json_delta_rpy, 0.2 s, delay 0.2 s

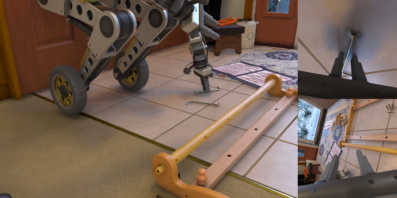R 442 57 369, 33 79 -52, 46 -62 -64, 42. L 216 388 17, 15 21 -97, -86 51 -2, 19. Camera 962 -801 535, -64 67 -38, 73 68 -3

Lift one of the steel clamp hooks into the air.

{}
